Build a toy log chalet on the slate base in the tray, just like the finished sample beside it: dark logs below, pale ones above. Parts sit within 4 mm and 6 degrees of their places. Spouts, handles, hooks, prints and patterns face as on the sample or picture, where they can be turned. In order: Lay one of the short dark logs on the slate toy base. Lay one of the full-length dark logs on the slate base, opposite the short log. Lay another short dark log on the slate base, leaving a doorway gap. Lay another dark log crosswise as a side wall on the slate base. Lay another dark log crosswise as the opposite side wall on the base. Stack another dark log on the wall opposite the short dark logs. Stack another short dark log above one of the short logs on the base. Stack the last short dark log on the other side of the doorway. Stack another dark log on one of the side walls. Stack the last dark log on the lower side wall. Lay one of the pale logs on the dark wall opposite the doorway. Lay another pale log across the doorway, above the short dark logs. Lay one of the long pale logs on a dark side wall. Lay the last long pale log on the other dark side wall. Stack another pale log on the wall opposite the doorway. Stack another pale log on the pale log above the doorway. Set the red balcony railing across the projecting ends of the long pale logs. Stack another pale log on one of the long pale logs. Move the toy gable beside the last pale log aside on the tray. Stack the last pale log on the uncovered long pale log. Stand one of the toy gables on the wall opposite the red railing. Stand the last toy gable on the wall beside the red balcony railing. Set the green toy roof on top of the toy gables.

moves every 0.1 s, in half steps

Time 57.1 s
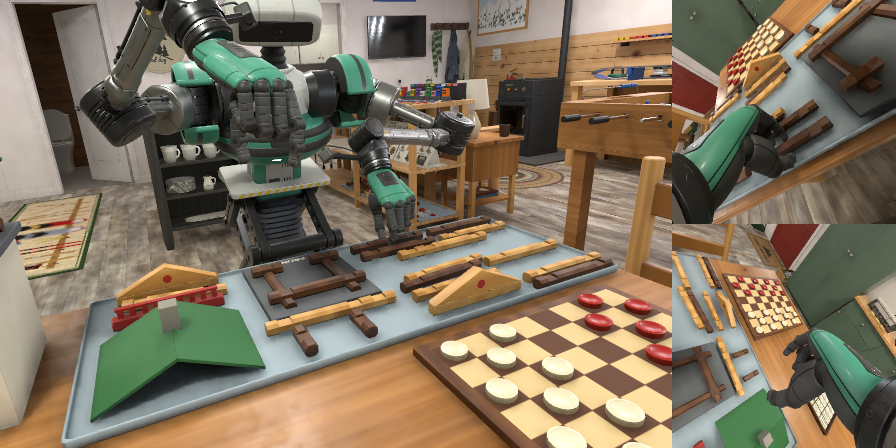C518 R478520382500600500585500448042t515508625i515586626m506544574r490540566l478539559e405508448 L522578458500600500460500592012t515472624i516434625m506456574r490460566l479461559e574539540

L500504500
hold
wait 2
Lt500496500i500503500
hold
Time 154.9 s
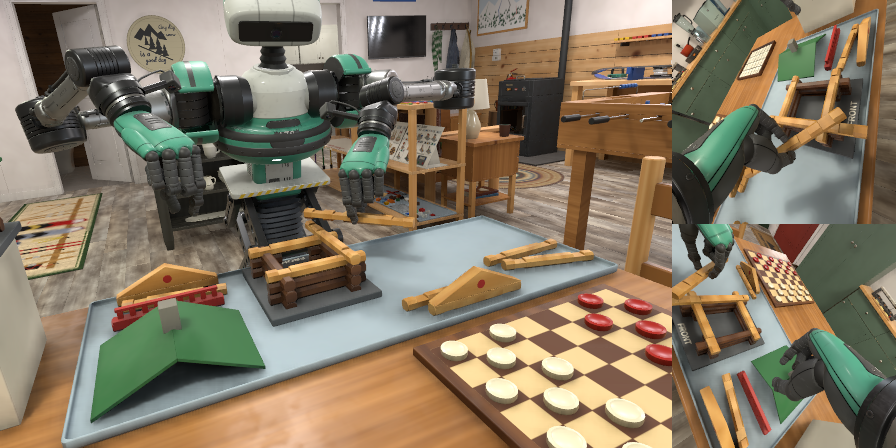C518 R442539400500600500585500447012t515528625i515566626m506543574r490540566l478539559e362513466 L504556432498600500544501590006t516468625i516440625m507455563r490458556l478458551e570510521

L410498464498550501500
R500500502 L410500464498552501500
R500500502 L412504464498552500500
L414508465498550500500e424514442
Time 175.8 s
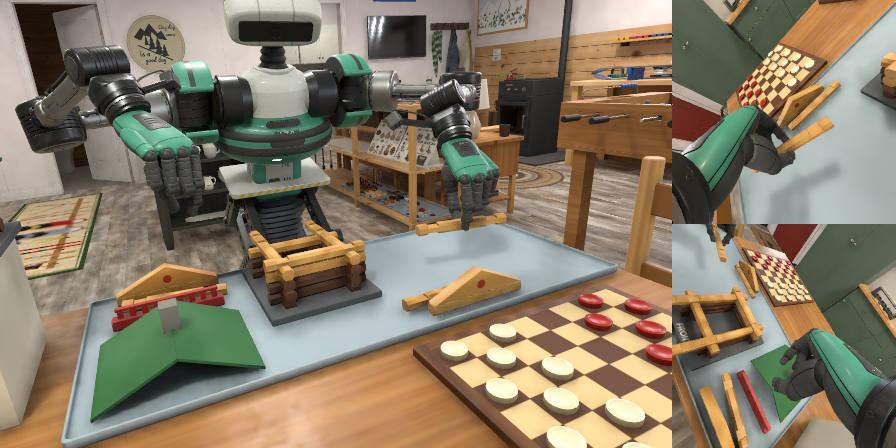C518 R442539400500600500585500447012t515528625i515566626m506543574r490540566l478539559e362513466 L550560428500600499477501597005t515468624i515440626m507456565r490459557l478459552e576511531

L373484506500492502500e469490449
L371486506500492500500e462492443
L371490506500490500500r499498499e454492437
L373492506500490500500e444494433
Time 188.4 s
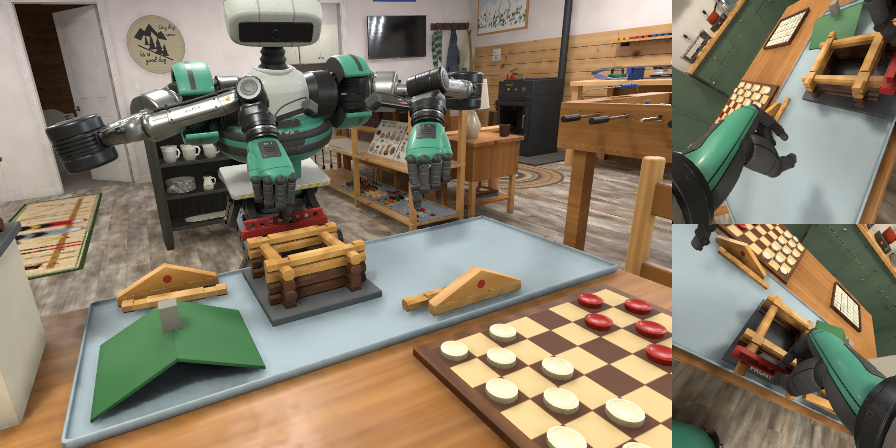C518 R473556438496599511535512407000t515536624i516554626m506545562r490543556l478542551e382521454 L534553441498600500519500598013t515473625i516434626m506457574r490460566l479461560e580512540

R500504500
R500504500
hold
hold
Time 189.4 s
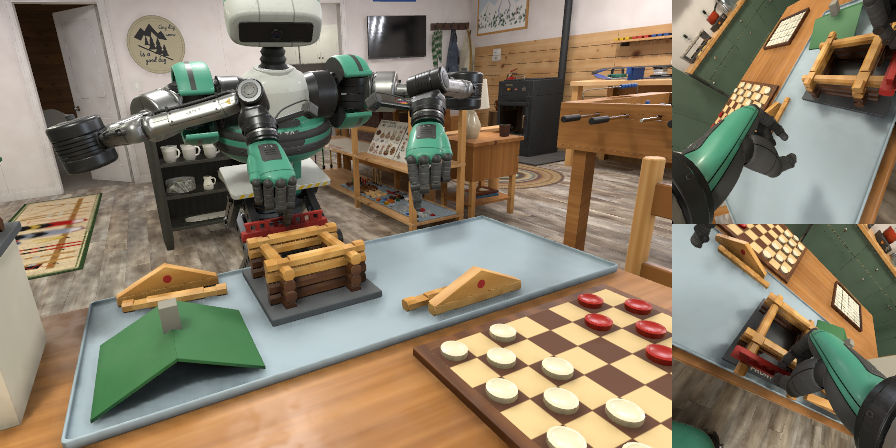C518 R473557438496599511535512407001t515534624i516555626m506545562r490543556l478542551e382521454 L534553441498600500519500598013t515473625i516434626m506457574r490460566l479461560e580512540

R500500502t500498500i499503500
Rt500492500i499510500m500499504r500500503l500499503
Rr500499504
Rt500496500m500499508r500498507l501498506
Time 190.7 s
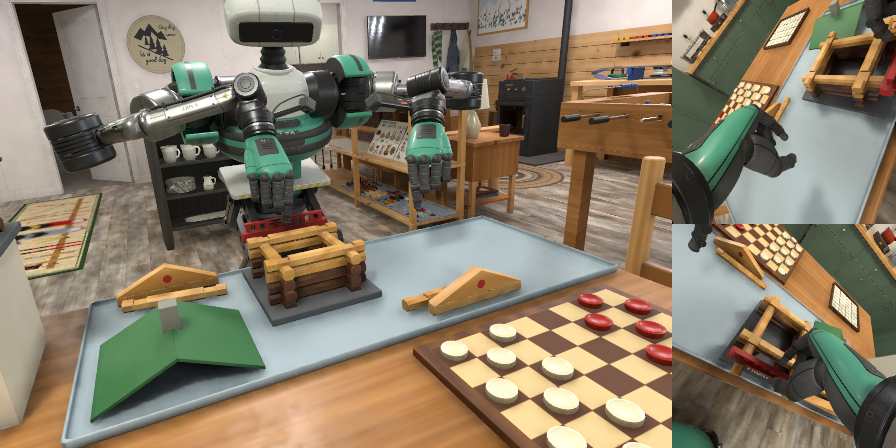C518 R471554437496599511535511407013t515527624i515567626m507544574r490541566l479540559e380520455 L534553441498600500519500598013t515473625i516434626m506457574r490460566l479461560e580512540

R433470447494504499500
R414484432492506498500
R405506425490506498500
R405526425491506496500
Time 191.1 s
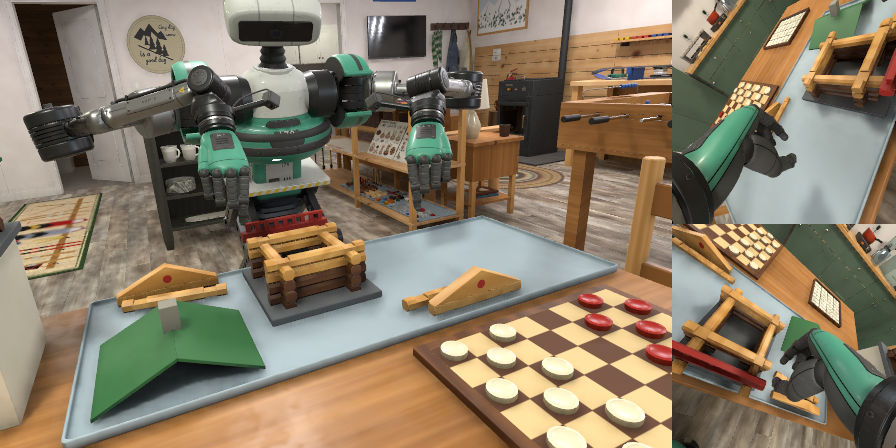C518 R454551423498600505531506405013t515527624i515567626m507544574r490541566l479539560e365516463 L534553441498600500519500598013t515473625i516434626m506457574r490460566l479461560e580512540

R414546432493506496500
R426564441492506498500
R444572458494504499500
R467570475496502499500
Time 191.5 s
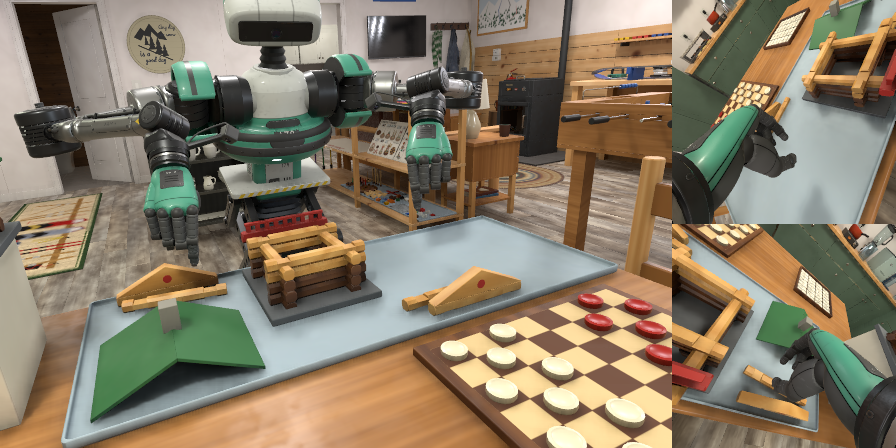C518 R438563410500600501528501404013t515527624i515567626m507544574r490541566l479539560e355516473 L534553441498600500519500598013t515473625i516434626m506457574r490460566l479461560e580512540

R484558488
R495540497498502500500
R498522500
hold
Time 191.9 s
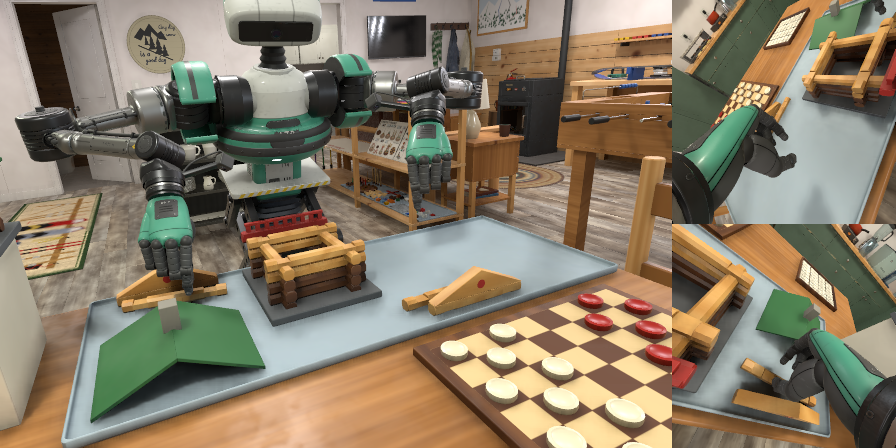C518 R436573408500600500527499404013t515527624i515567626m507544574r490541566l479539560e354518474 L534553441498600500519500598013t515473625i516434626m506457574r490460566l479461560e580512540

hold
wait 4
Rt500502500i500498499
R499502504t500504499i500494498l500500499
R499506506t500502500i500498500l500501500
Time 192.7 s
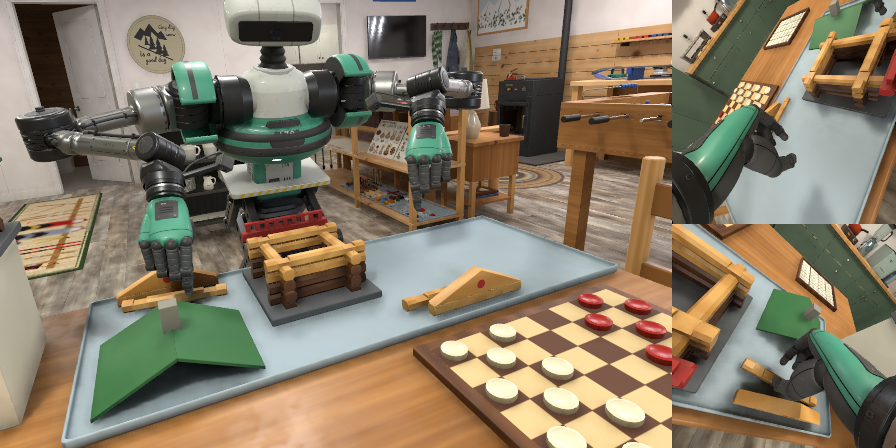C518 R436573409500600499527499404010t515529624i515564625m507544574r490541566l479539560e354518474 L534553441498600500519500598013t515473625i516434626m506457574r490460566l479461560e580512540

R499510506t500502500i500498500
R499510504t501506499i501494499m500500497r500500498l500501498
R500506500t500499500i500501500m499500501r500500501l501500500
R500502498
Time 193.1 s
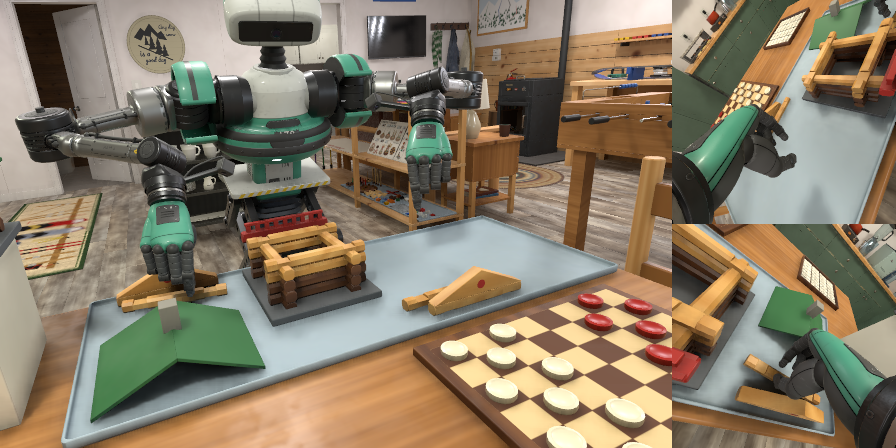C518 R436575409500600499527499404004t516533624i516560624m507544572r490541565l478540558e354518474 L534553441498600500519500598013t515473625i516434626m506457574r490460566l479461560e580512540

R501500494m500500502l500499501
R502500492
R502498490
R503498488
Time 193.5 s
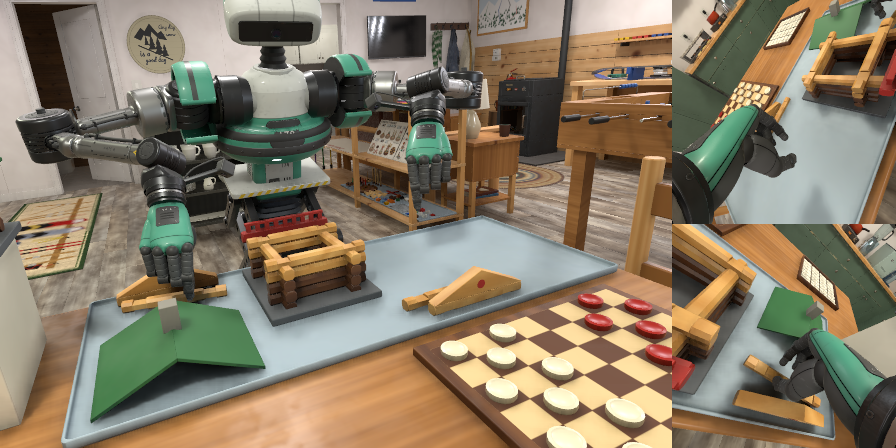C518 R436575408500600499527499404010t515529624i515564625m506544574r490541566l478539560e355518474 L534553441498600500519500598013t515473625i516434626m506457574r490460566l479461560e580512540

R504498491
hold
R500496502
R497494505
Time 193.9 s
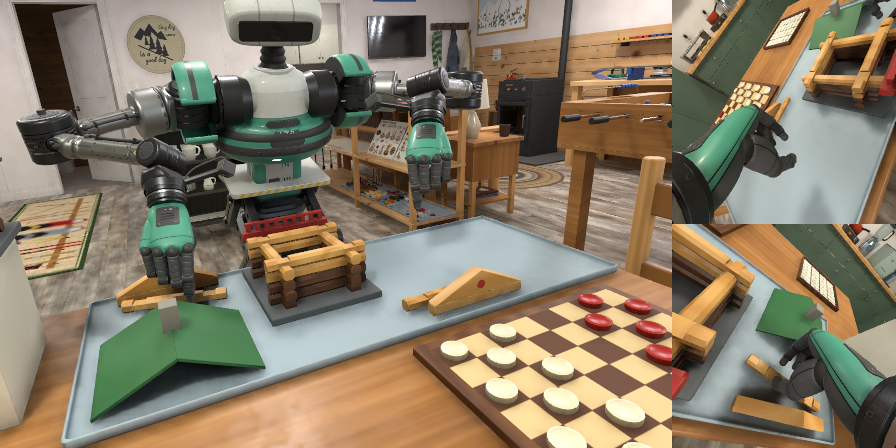C518 R437575407500600499527499404010t515529624i515564625m506544574r490541566l478539560e355519473 L534553441498600500519500598013t515473625i516434626m506457574r490460566l479461560e580512540

R496492507
R498494508
R498496508
R499498504
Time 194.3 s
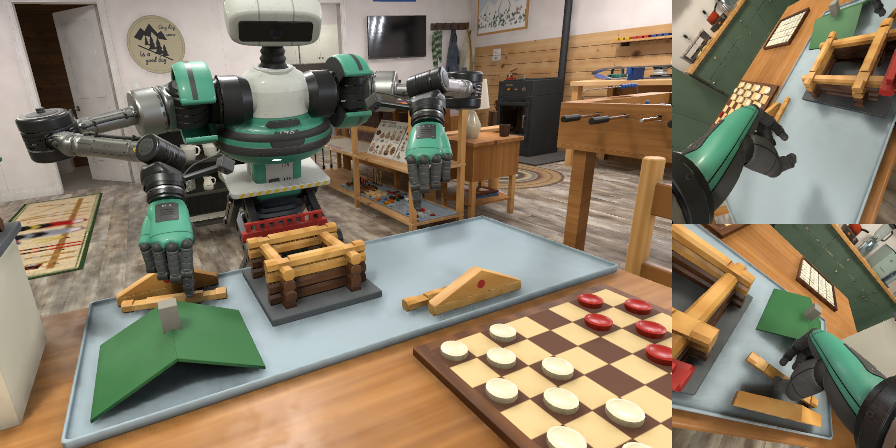C518 R436573408500600499527499404010t515529624i515564625m506544574r490541566l478539560e355518474 L534553441498600500519500598013t515473625i516434626m506457574r490460566l479461560e580512540

hold
hold
R500502500500510500500t500498500i500502500
R498504501500518500500e508500492
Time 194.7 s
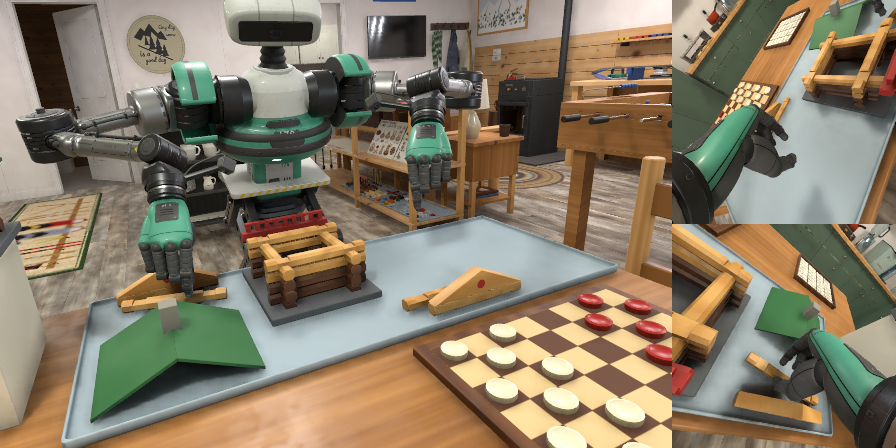C518 R436574408500600499522499403011t515528624i516565625m506544574r490541566l478539560e355518474 L534553441498600500519500598013t515473625i516434626m506457574r490460566l479461560e580512540

R500514502500514502500
R500522500
R500522502
R498512501
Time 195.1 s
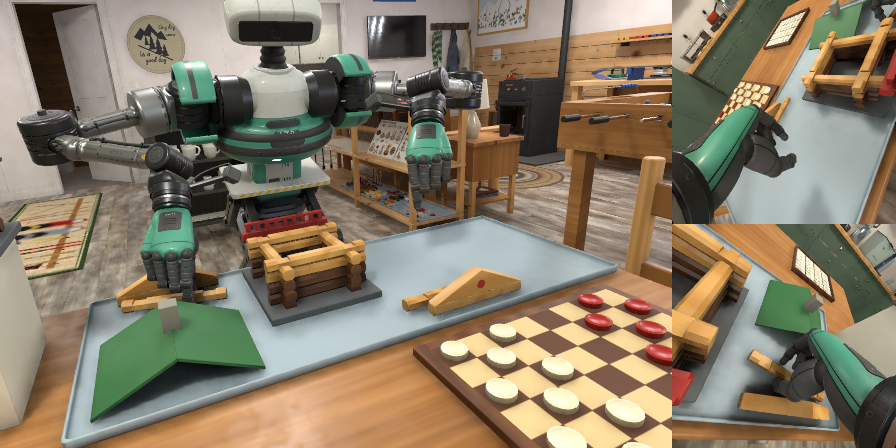C518 R436578408499600499518499402012t515527624i516566625m506544574r490541566l478539560e356519473 L534553441498600500519500598013t515473625i516434626m506457574r490460566l479461560e580512540

R500504500
R500500500
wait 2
Rt500505500i500496500
hold
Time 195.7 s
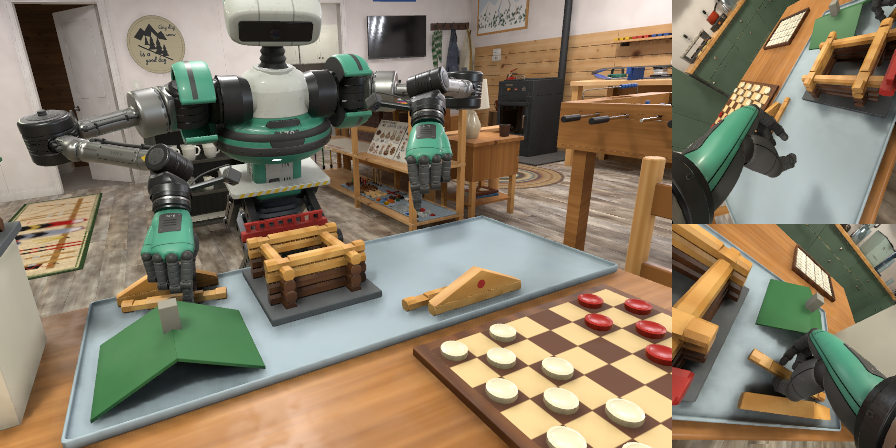C518 R436578408499600499518499402009t515530624i516564625m506544574r490541566l478539560e356519473 L534553441498600500519500598013t515473625i516434626m506457574r490460566l479461560e580512540

Ri500496500
Rt500504500i500496500
Rt500501500i500498500r500500499
Rt501506498i501495498m500500498r500500498l501501498
Rt501508497i501493497m500500497r500500497
Rm500500497r500500497l501500497
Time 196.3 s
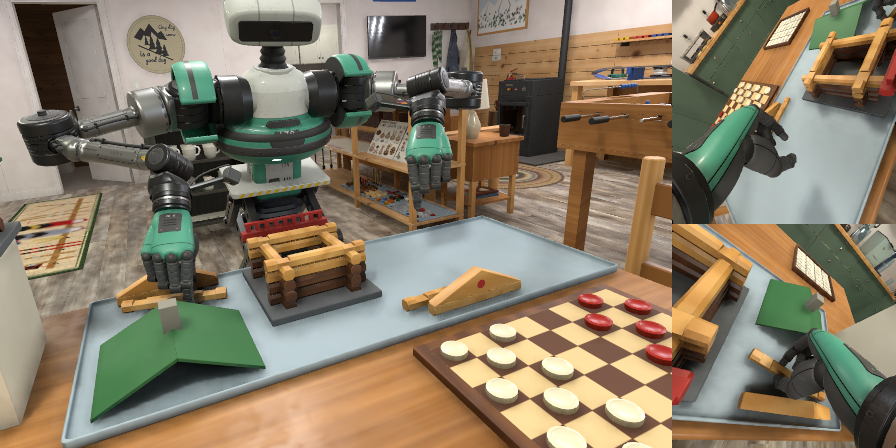C518 R436578408499600499518499402005t515532624i516561625m507544572r490541564l479540558e356519473 L534553441498600500519500598013t515473625i516434626m506457574r490460566l479461560e580512540

R500490500t501508498i501492498m500500497r500500497l500500498
R500476500m500500497r500500497l500500498
R503450503500496500500m500500497r500500497l500500498
R511420505500490500500
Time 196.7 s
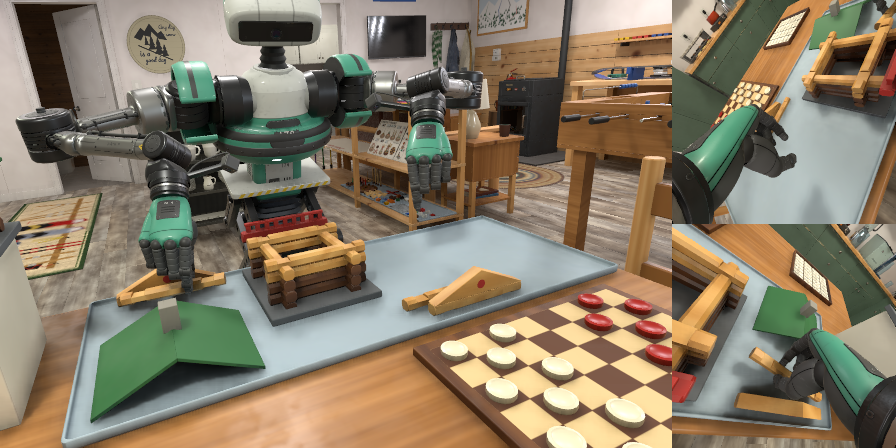C518 R436571408500600499520499402005t515532624i516561625m507544569r491540560l479540555e355518473 L534553441498600500519500598013t515473625i516434626m506457574r490460566l479461560e580512540

R526406511500476498500t500508498m500500497r500500497l500501498
R543412517498460500500
R555428520498450500500m500500497r499501497l500501498
R563444521498444500500
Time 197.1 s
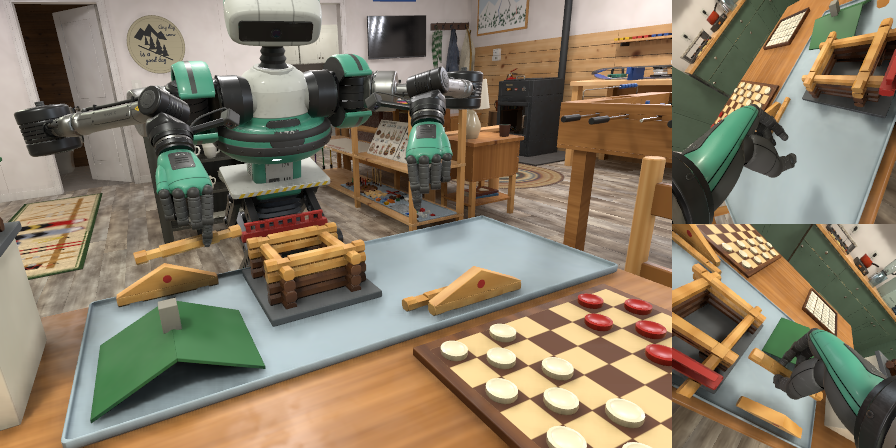C518 R446553412500600498549498413005t515532624i516561625m507544565r490541557l478541552e357515471 L534553441498600500519500598013t515473625i516434626m506457574r490460566l479461560e580512540

R566460524499440498500t501508498m500500497l500501498e520494478
R566472524498438500500m500501498r500501499 Le500494500
R566478524498438500500
R568484525496438499500
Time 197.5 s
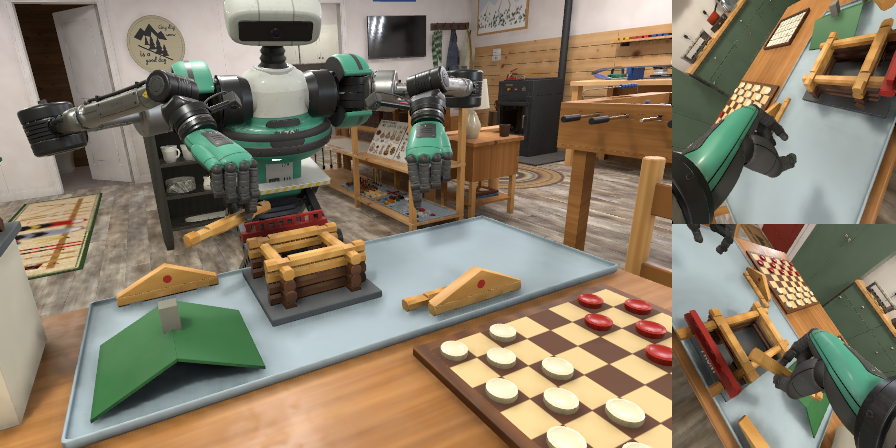C518 R461547417501600497583497444005t515533624i516561625m507545563r490542556l478542551e362515466 L534553441499600500519500598013t515473625i516434626m506457574r490460566l479461560e580511540

R568494527496438499500 L500502502500502500500
R568498525496438499500
R568504525496438499500 L500498500500500500500
R568508525496438501500 L500498500
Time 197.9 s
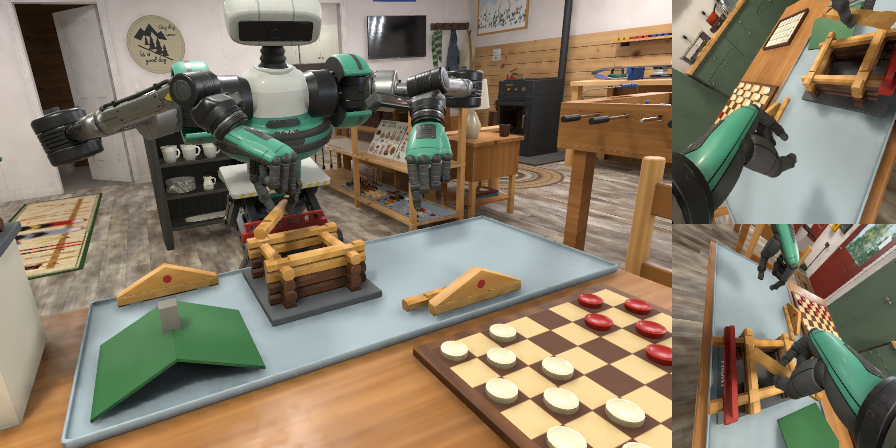C518 R476548423503600495599496487005t515533624i516561625m507545563r490542556l478542551e373518458 L534553441499600500520500598013t515473625i516434626m506457574r490460566l479461560e580511540

R566514524496438501500
R564520524496440501500
R558526522496448499500
R547528520496456499500
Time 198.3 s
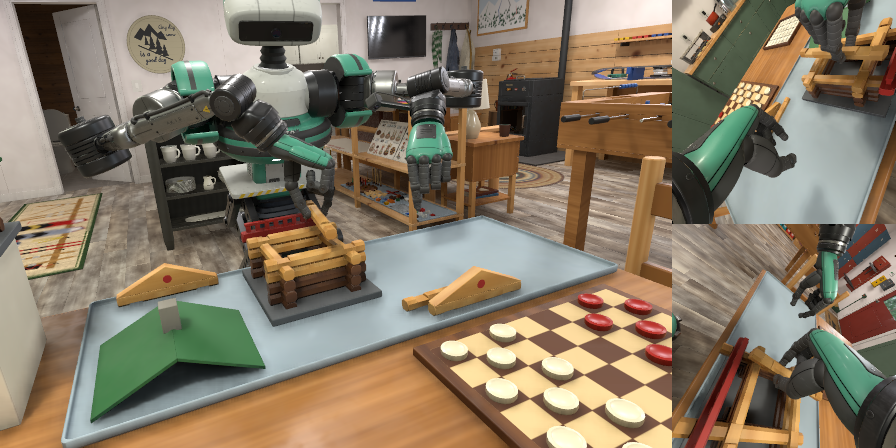C518 R488552427504600495597497525005t515533624i516561625m507545563r490542556l478542551e388522452 L534553441499600500520500598013t515473625i516434626m506457574r490460566l479461560e580511540

R532530514498470500500
R517526506498484500500
R506518501498492500500
R502508500
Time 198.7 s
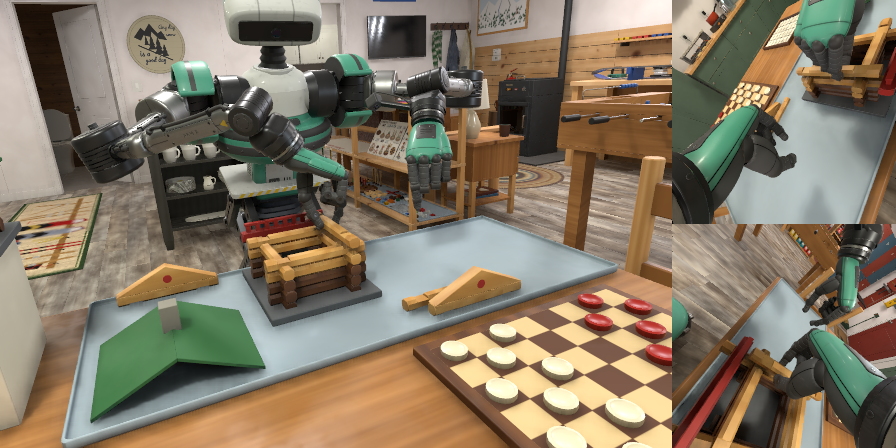C518 R493557429505600494592497540005t515533624i516561625m507545563r490542556l478542551e394525451 L534553441499600500520500598013t515473625i516434626m506457574r490460566l479461560e580511540

hold
hold
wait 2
R498500501
R498502501498502501500
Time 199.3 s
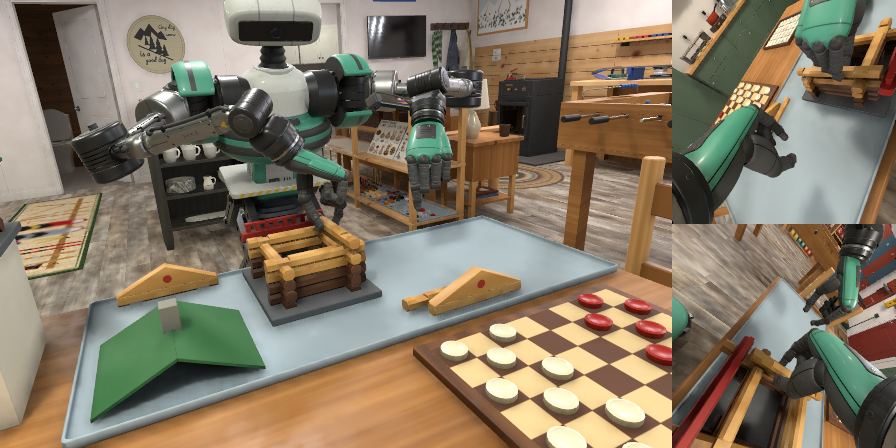C518 R493558429505600494592497540005t515533624i516561625m507545563r490542556l478542551e394525451 L534553441499600500520500598013t515473625i516434626m506457574r490460566l479461560e580511540

R498504501
R500506502
R500506502
R500506500
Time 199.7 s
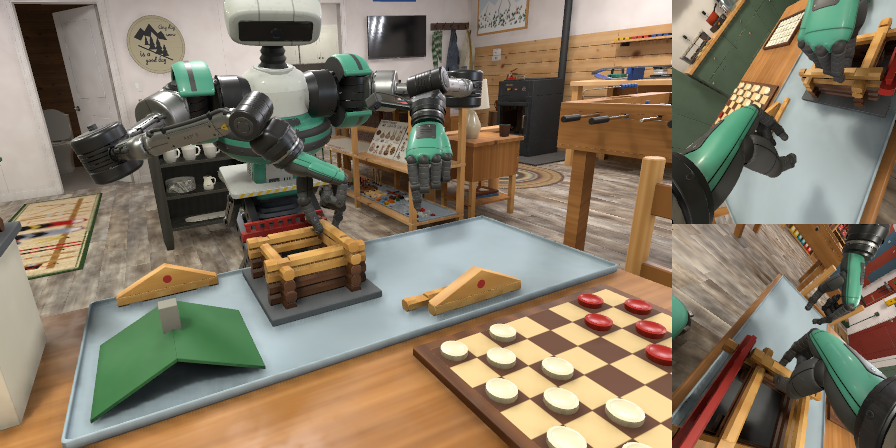C518 R492559429505600493592499539005t515533624i516561625m507545563r490542556l478542551e394526451 L534553441499600500520500598013t515473625i516434626m506457574r490460566l479461560e580511540

R500504500
hold
hold
Rt501506499i501494499r500501500 L503502488500496500500i500499500
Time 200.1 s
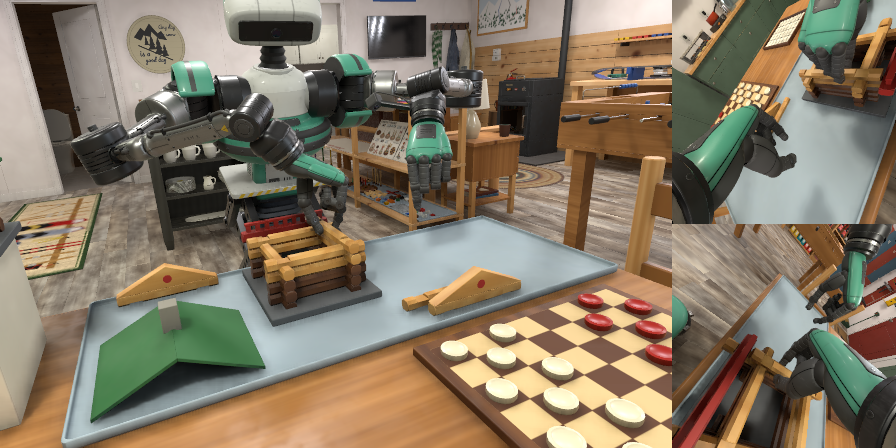C518 R492560429505600493592499539005t515533624i516561625m507545563r490542556l478542551e394526451 L534553441499600500519500598013t515473625i516434626m506457574r490460566l479461560e580511540

R500500500t500502500i500498500 L509506473500490500500
R500500500t500499500i500501500r500499500 L516512450500480498500
R500498500t500499500r500499500 L524516428500470498500
R498486500t500498500i500502500e497488497 L529520408500462500500
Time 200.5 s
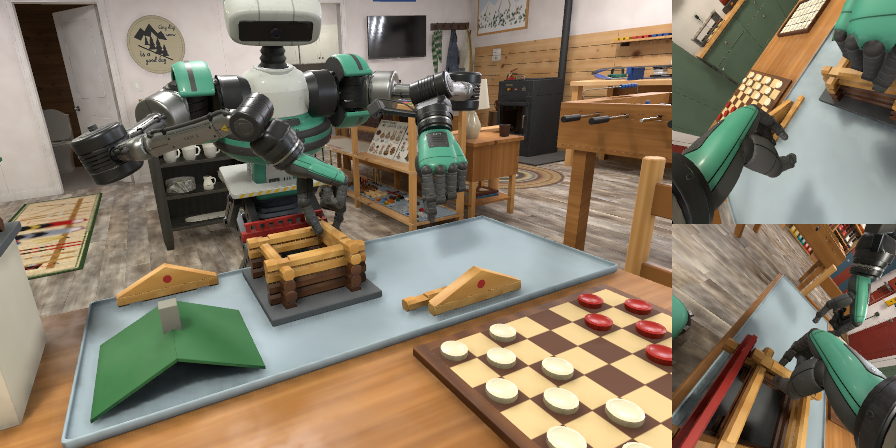C518 R492559429505600493592499539008t515531624i516563626m507545563r490541556l478542551e394526452 L538556429499600501502499600013t515473625i516433626m506457574r490460566l479461560e576512532

R493472496500504500500t500498500i500502500 L533522397498458500500
R473458485502514499500t500497500i500503500 L534522395499456498500e441500420
R451452472504526499500t500497500m500501503r500499502l500499501 L532520401499458498500e433496420
R431454461504536499500i499502500m500499506r500499506l501498505 L527514416497464497500e434500432
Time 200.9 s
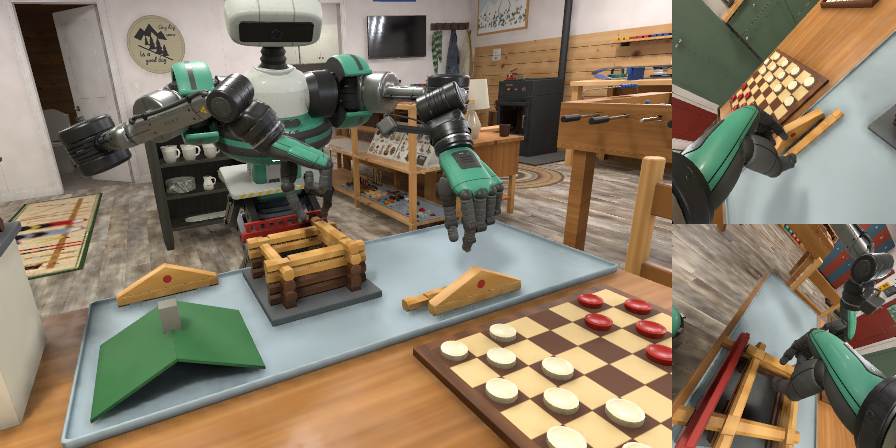C518 R487552426505600494596498529012t514528624i516566626m507545564r490541557l478541551e388522452 L545561409498600501475499597013t515473625i516433626m506457574r490460566l479461560e564513514

R422460456504542501500m499500506r500499505l500499504 L520512433497472497500e438502444
R417466451506546501500t501499500m499500503l500499503 L515508454499480498500
R415472451506548501500m500498504r500500502l500500502 L509504471498488500500
R415476451504548501500m500499504r500500502 L505502487498494500500
